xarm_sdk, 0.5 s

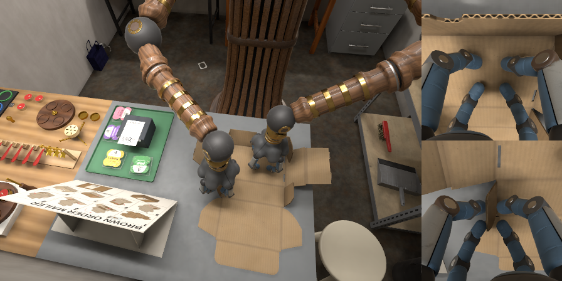R 777 -95 58, 0 0 -100, 71 70 0, 31, tips 0 -25 179, 25 0 179, 0 25 179, -26 0 179. L 640 62 21, 0 -2 -100, -71 71 -1, 47, tips 0 33 178, 35 1 179, -1 -33 179, -34 -1 178. Base. Camera 1058 -45 862, -49 -12 -86, -18 98 -4
right.set_servo_cartesian([777.3, -94.9, 58.2, 179.9, -0.1, 134.8])
right.set_gripper_position(133)
right.move_thumb(0.0, -24.9, 179.3)
right.move_index(24.7, -0.4, 178.8)
right.move_middle(0.0, 25.2, 178.9)
right.move_ring(-25.6, -0.1, 178.7)
left.set_servo_cartesian([639.9, 62.1, 20.5, -179.3, -0.6, -135.0])
left.set_gripper_position(203)
left.move_thumb(0.0, 33.0, 177.9)
left.move_index(34.8, 1.1, 178.8)
left.move_middle(-1.3, -33.2, 178.7)
left.move_ring(-33.6, -1.0, 178.0)
base.move(0.0, 0.0, 0.0)

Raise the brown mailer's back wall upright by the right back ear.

right.set_servo_cartesian([777.9, -94.6, 57.6, 180.0, -0.1, 134.8])
right.set_gripper_position(69)
right.move_thumb(0.0, -15.8, 179.4)
right.move_index(17.9, -0.3, 179.0)
right.move_middle(0.0, 17.4, 179.1)
right.move_ring(-18.7, -0.1, 178.9)
left.set_servo_cartesian([639.2, 68.4, 7.8, -180.1, 0.1, -135.1])
left.set_gripper_position(229)
left.move_thumb(0.0, 40.1, 180.9)
left.move_index(33.9, 3.2, 179.6)
left.move_middle(-2.0, -32.9, 178.5)
left.move_ring(-36.8, 0.2, 179.4)
base.move(0.0, -0.1, 0.0)
